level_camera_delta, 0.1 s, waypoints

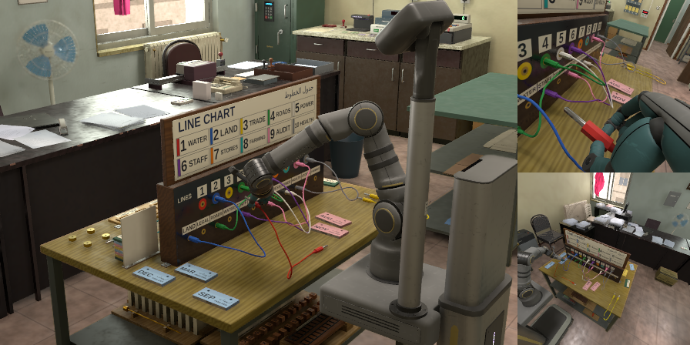R -14 752 1894, -37 86 34, 66 -1 75, 2, tips 17 29 89, 15 49 91, 6 38 53. Base. Camera 942, 0 32 95, 100 1 0

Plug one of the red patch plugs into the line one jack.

R448520531499498499498t503524484i506477480m500500501 B500500500
